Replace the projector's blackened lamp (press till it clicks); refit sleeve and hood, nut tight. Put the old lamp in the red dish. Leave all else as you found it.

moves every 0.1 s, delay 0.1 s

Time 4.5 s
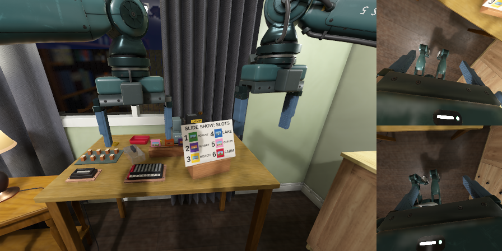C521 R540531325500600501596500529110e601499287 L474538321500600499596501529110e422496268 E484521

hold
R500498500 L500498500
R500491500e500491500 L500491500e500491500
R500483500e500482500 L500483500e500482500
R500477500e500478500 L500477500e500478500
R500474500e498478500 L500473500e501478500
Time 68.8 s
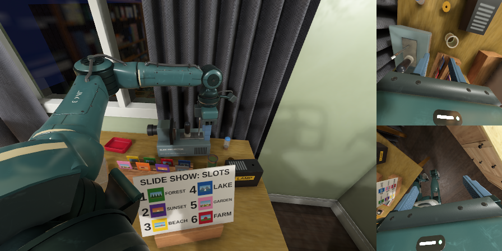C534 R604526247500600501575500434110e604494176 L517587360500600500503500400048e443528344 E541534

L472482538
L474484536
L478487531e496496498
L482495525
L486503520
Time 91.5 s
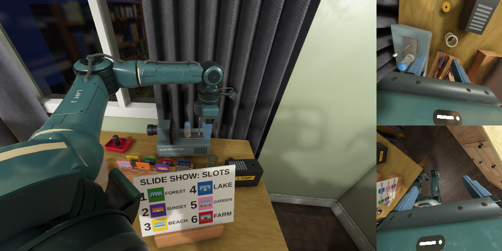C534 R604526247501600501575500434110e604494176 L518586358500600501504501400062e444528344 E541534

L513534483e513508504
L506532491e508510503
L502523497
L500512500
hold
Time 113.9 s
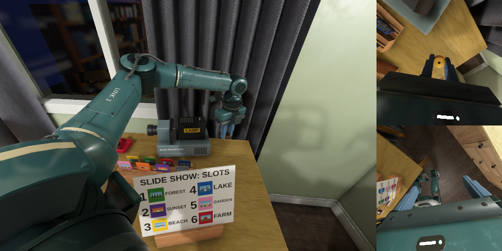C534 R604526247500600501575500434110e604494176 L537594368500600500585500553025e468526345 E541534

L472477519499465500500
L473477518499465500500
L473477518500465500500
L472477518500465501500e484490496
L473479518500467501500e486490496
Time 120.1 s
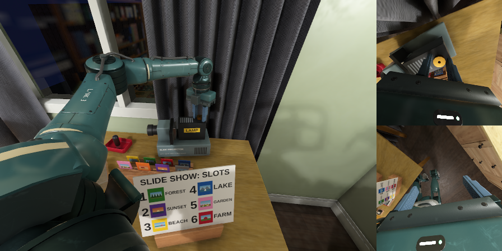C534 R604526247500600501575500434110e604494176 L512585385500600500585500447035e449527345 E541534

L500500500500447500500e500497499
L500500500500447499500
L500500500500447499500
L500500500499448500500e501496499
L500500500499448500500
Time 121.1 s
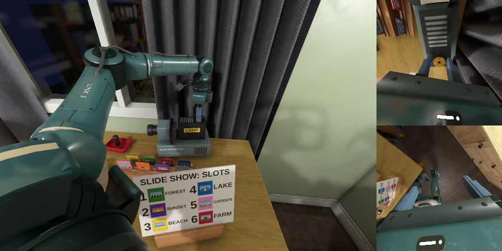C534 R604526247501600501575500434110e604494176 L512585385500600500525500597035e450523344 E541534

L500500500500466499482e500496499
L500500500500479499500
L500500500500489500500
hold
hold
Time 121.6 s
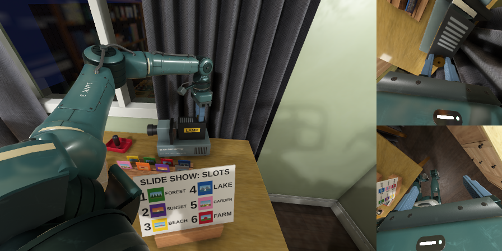C534 R604526247501600501575500434110e604494176 L512585385500600500471500596027e450522344 E541534

L500500500500513500500
L500500500500528500500
L500500500500540500500
L500500500500548500500e500502501
L500500500500552500500
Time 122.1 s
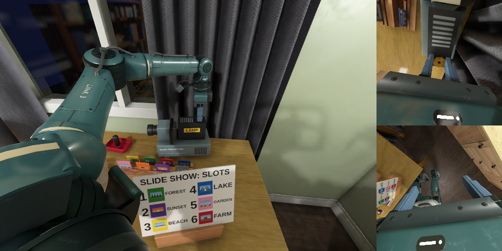C534 R604526247501600501575500434110e604494176 L512585385500600500516500599027e449523344 E541534

L500500500501553500500
L500500500501553500500e498503500
L500500500501553500500
L500500499501553500500
L499500499501553500500e498501500
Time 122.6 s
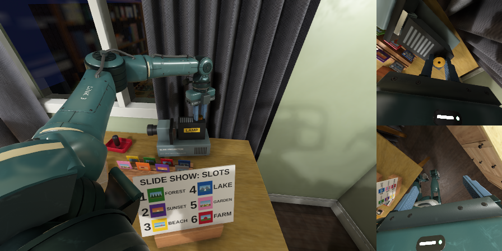C534 R604526247500600501575500434110e604494176 L512585386500600499586500550027e449525344 E541534

L499500499501553500500
L499500500501553500500
L499500500501552500500
L499500500501552500500e498502500
L499500500501553500500
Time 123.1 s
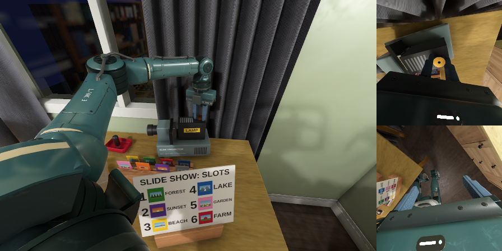C534 R604526247500600501575500434110e604494176 L512585385500600499585500448027e449527345 E541534

L498500500501553499500
L498500500501553499500e497501500
L498500500501553500500
L498500500501552500500
L498500500501552500500
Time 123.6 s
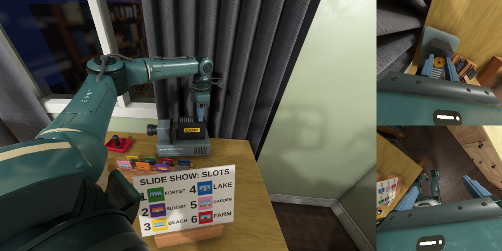C534 R604525247500600501575500434110e604494176 L513585385500600499503499400027e449528345 E541534

L498500501501553500500e498501500
L498500501501551500500
L498500501501544500500
L498500501501534499510
L498500501501521499508
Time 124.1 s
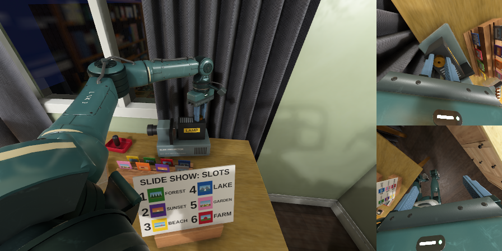C534 R604526247500600501575500434110e604494176 L513585385499600499424499435027e449529345 E541534

hold
L500500500501491500500
L501500500500475500500e500496499
L501500500500461500500
L500499500500452500500
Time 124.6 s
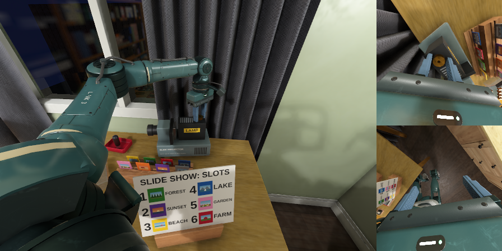C534 R604526247500600501575500434110e604494176 L512585385500600500432500426035e448530345 E541534

L500500500500448500500e500497499
L500500500500447499500
L500500500500447499500
L500500500499447500500e501496499
L500500500499447500500
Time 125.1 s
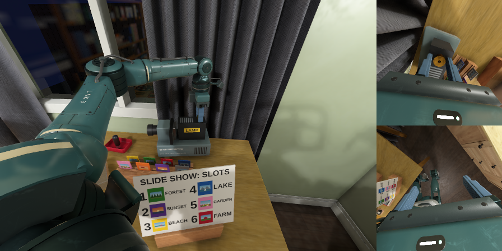C534 R604526247500600501575500434110e604494176 L512585385500600500513500401035e448528345 E541534

L501499500500447500500
L499500500500448500500e499497499
L500500500500448500500
L500500500500447499500
L500500500499447499500e500496499
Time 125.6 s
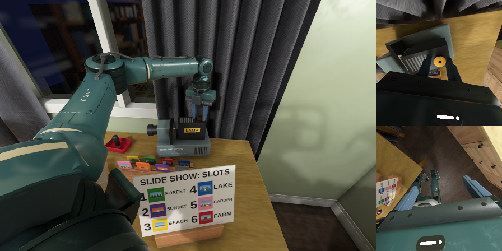C534 R604526247501600501575500434110e604494176 L512585385500600500593500465035e449527345 E541534

L500500500499447500500
L501500500500447500500
L500501500500447500500e500496499
L499500500500447500500
L500499500500448500500
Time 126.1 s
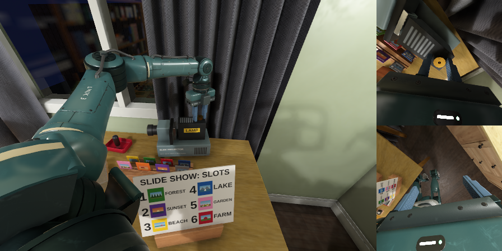C534 R604526247501600501576500434110e604494176 L512586385500600500581500559035e449525344 E541534

L501500500500448499500e501496499
L500500500500447499500
L500500500500449500500
L500500500499456500500e502496499
L500500500499465500482
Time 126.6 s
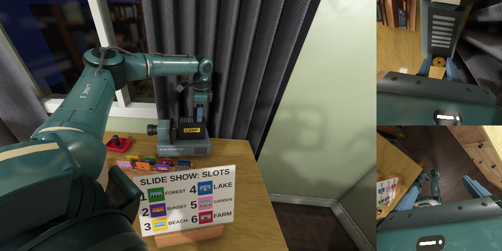C534 R604526247500600501575500434110e604494176 L512585385500600500507500600035e449523344 E541534

L500500500500478500500
L500500500500490500500
hold
L500500501501499500500
hold
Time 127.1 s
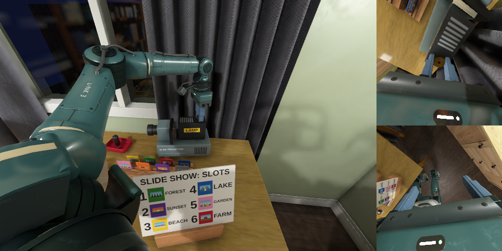C534 R604525247501600501575500434110e604494176 L512585385500600500471500596025e450522344 E541534

hold
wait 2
L500500501500513500500
L500500501501528500500
L500500501501541500500e498501500
L500500500501549500500
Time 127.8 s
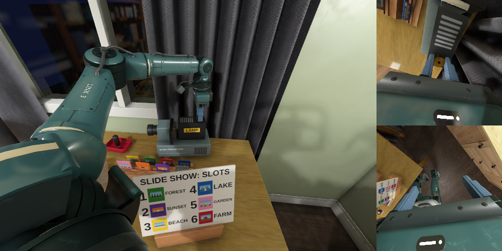C534 R604525247501600501575500434110e604494176 L512585385500600500490500599025e450523344 E541534

L500500500501552500500
L500500500501552500500e498503500
L500500500501553500500
L500500500501553499500
L500500500500553499500e499502501
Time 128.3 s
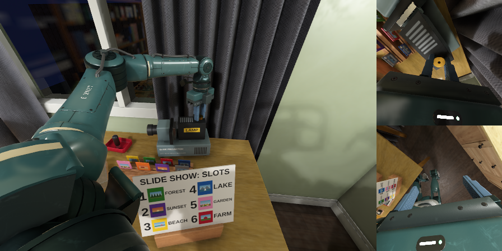C534 R604525247500600501575500434110e604494176 L512585385499600500575501566025e449524344 E541534

L500500500500553500500
L499500500501553500500
L499500500500552499500
L499500499500552500500e498502500
L499500500500553500500
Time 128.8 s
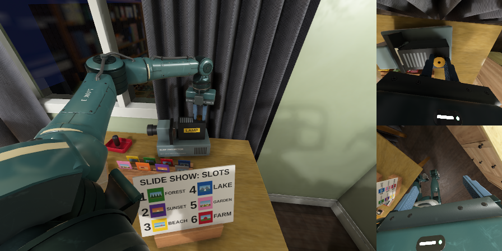C534 R604526247500600501575500434110e604494176 L512585386500600500597500474025e449527345 E541534

L499500500500553500500
L498500500500553500500e498502500
L498500500500553500500
L498500500501552500500
L498500500501552500500e498501500
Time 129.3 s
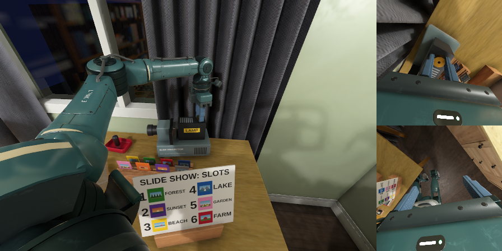C534 R604526247500600501575500434110e604494176 L512585385500600500532500405025e449528345 E541534

L498500500501553500500
L498500501501553500500
L498500501501551500500
L498500501501544500500e499500500
L498500501501534500510
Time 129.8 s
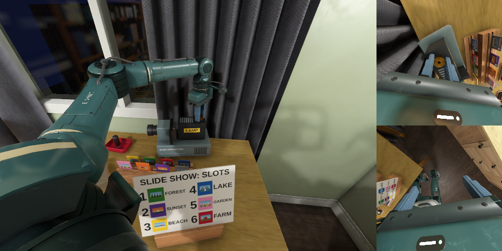C534 R604526247500600501575500434110e604494176 L513585385500600499433499426025e448530345 E541534

L498500501501521500500
hold
L500500500500491500500
L501500500500475500500
L501500500500461499500e499497499
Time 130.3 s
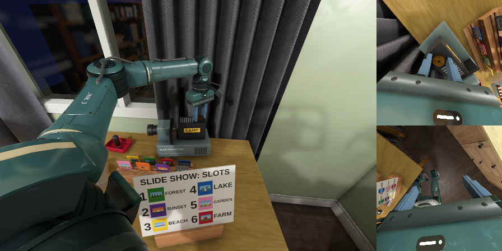C534 R604526247500600501575500434110e604494176 L512585385500600500423499436035e448530345 E541534

L500500500500452499500
L500500500500448500500
L500500500500447500500e501497500
L500500500500447500500
L500500500499447500500
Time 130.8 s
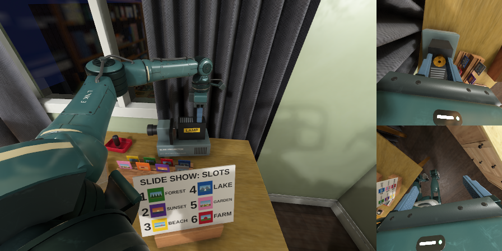C534 R604526247501600501576500434110e604494176 L512585385500600500503500400035e448529345 E541534

L500500500499447500500e501496499
L500500500500447500500
L500499500500448500500
L500500500500448499500e499497499
L500500500500447499500
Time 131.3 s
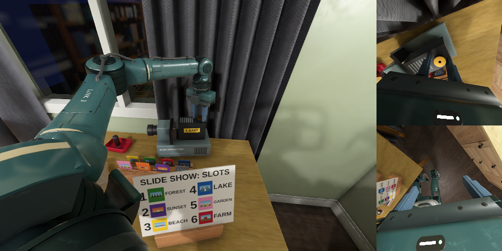C534 R604526247501600501575500434110e604494176 L512585386500600500585500447035e449527345 E541534

L500500500500447500500
L500500500499447500500e502495499
L500500500499447500500
L500500500500447500500
L500500500500447500500
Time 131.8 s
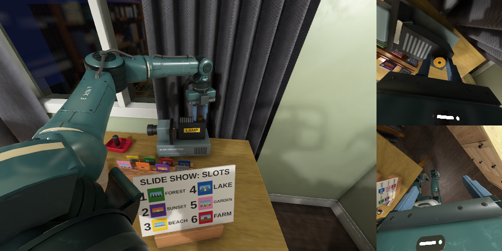C534 R604526247500600501575500434110e604494176 L512585386500600500591500542035e449525344 E541534

L500500500500447499500e500495499
L500500500500448499500
L501500500500448500500
L501500500499449500500e502496499
L500500500500456500500
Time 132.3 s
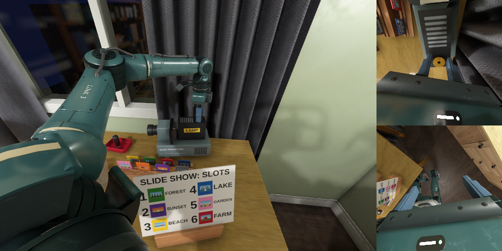C534 R604526247501600501575500434110e604494176 L512586386500600500516500599035e449524344 E541534

L500500500500465500482
L500500500500478500500
L500500500500490500500
L499500500500497500500
hold
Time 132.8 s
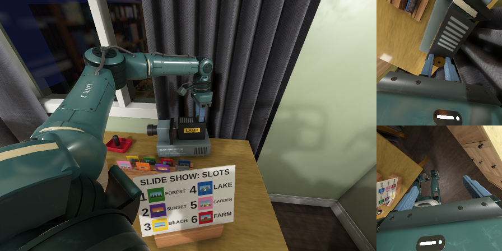C534 R604526247501600501575500434110e604494176 L512586385500600500471500596027e450523344 E541534

hold
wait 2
L500500500500513500500
L500500500500527500500e500500500
L499500500500540500500
L499500500501548500500
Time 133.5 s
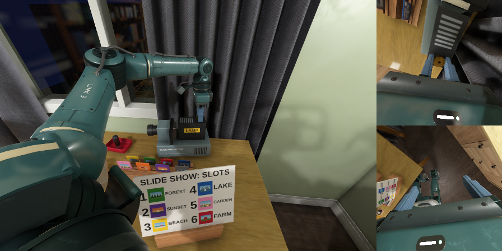C534 R604526247501600501576500434110e604494176 L512586385500600500497500600027e450523344 E541534

L499500500501552500500e498502500
L499500500501553500500
L499500500501553500500
L499500500501553500500
L499500500501553500500e498502500
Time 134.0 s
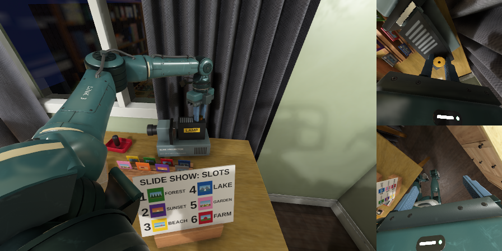C534 R604526247500600501575500434110e604494176 L512585385500600499581501559027e449525344 E541534

L499500500501552500500
L499500500501552500500
L499500500501553499500e498503501
L499500500501553499500
L499500500501553499500
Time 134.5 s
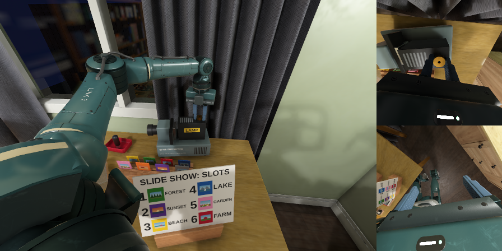C534 R604526247500600501575500434110e604494176 L512585385499600499594500465027e449526345 E541534

L499500500501553499500e497501500
L499500500501553499500
L499500500501553500500
L499500500500553500500
L498500500500552500500e499501500
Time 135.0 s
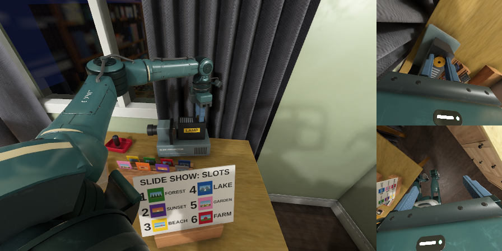C534 R604526247500600501575500434110e604494176 L512586385500600500532500405027e449528345 E541534

L498500500501552500500
L499500501501553500500
L499500501501552500500e499501500
L499500501501544500500
L498500501501534500510
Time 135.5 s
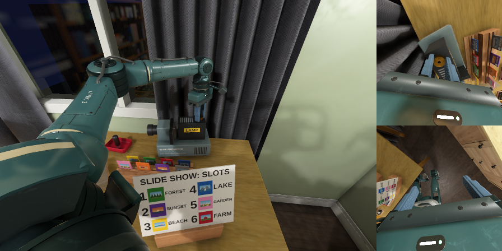C534 R604525247500600501575500434110e604494176 L512585385500600499433499426027e449529345 E541534

L498500501501521500508
hold
L501500499500491500500
L501500500500475500500
L501500500500461499500e499496499
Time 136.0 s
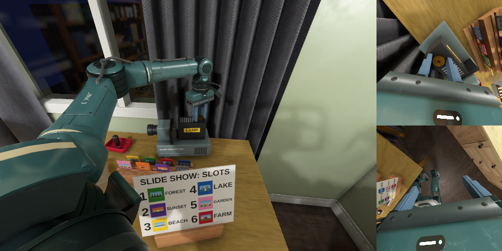C534 R604525247501600501575500434110e604494176 L512585385500600500420500440035e448530345 E541534

L500500500500452499500
L500499500500449500500
L500500500499448500500e502497500
L501500500499447500500
L500500500500447500500
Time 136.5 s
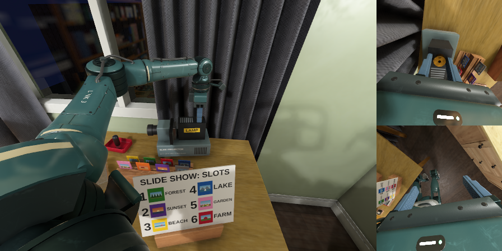C534 R604526247501600501575500434110e604494176 L512586385500600500502500400035e448528345 E541534

L500500500500448500500e500497499
L500500500500448500500
L500500500500447500500
L500500500500447499500e499496499
L500500500500448499500
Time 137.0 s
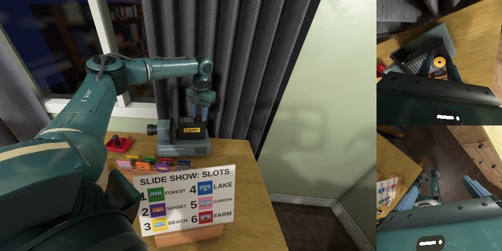C534 R604525247500600501575500434110e604494176 L512585385500600500579500438035e449527345 E541534

L500499500499448500500
L500500500499447500500e501497499
L500501500500449500500
L500500500500457500500
L500500500500466500482
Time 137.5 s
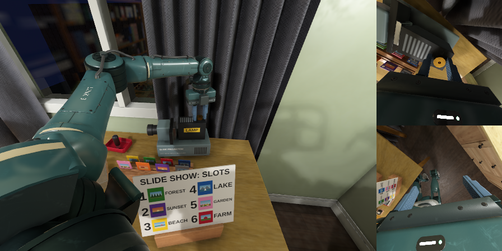C534 R604525247500600501575500434110e604494176 L512585385500600500593500538035e449525345 E541534

L500500500500478500500e500496499
L500500500500489500500
hold
hold
L500500499500518500500
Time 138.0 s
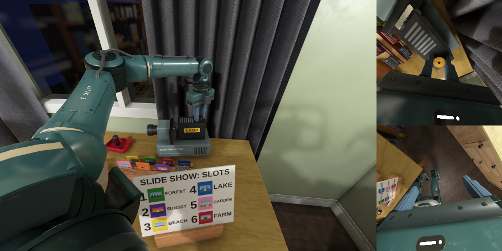C534 R604526247501600501575500434110e604494176 L512586386500600500578500562026e449525344 E541534

L500500499500536500500
L500500499500543500500
L499500499500544500500e499501500
L499500499500544500500
L499500499500544500500
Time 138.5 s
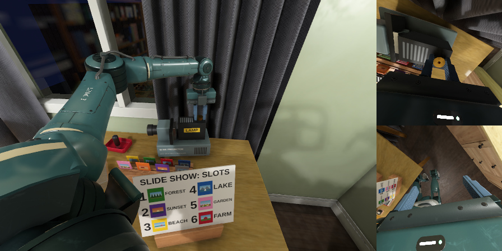C534 R604526247500600501575500434110e604494176 L512586385500600500600500509026e449526345 E541534

L499500499500544500500
L499500499501544500500e499502501
L499500499501544500500
L498500500501543500500
L498500500500537500500e499501500
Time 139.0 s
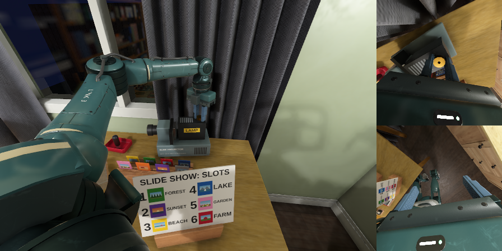C534 R604526247501600501576500434110e604494176 L513586385500600500570500428026e449527345 E541534

L498500500501530500500
L498500500501526500500
L498500500501525500500
L498500500501526501500
L498500500501526501500
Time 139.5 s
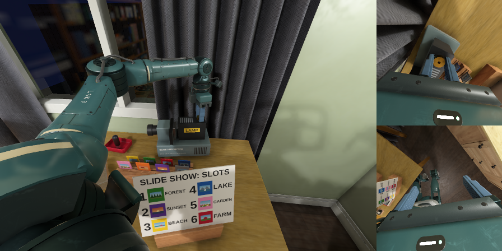C534 R604526247500600501575500434110e604494176 L513586385500600500524499403026e448528345 E541534

L498500500501526501500e499498499
L498500500501525501500
L498500501501517500500
L498500501
hold
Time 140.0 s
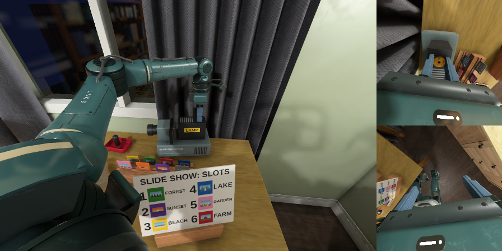C534 R604525247500600501575500434110e604494176 L513585385501600500488500401026e448528345 E541534

hold
L498500501500502501514
hold
L500500500
hold
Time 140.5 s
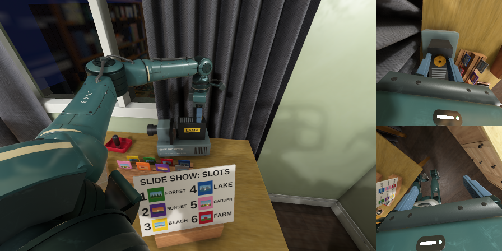C534 R604525247501600501575500434110e604494176 L512586386500600500487500401040e448528345 E541534

L501496499
L500489500
L500480500500500500530
L501473499
L501470499
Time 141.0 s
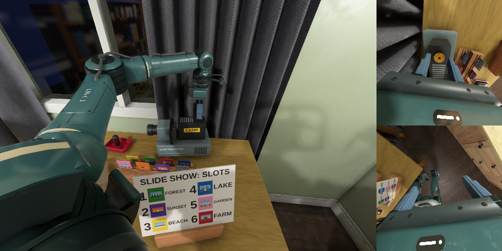C534 R604525247501600501575500434110e604494176 L512579385500600500487500401046e449527345 E541534

L500467500
L499471500e502486496
L500477500
L500487500
L500495500
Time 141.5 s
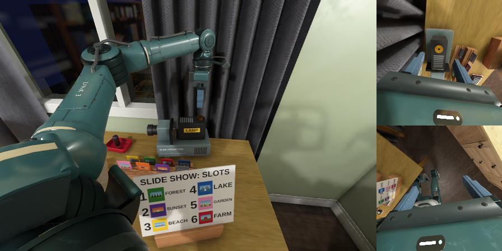C534 R604526247501600501575500434110e604494176 L512565385500600500486500401070e450521344 E541534

L500499500
hold
hold
hold
hold
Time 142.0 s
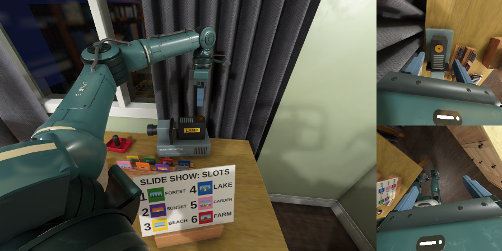C534 R604526247500600501575500434110e604494176 L512564385500600500487500401070e451521343 E541534

hold
hold
hold
hold
hold
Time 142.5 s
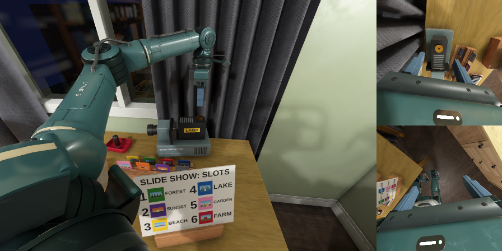C534 R604526247500600501575500434110e604494176 L512564385500600500487500401070e451521343 E541534

done
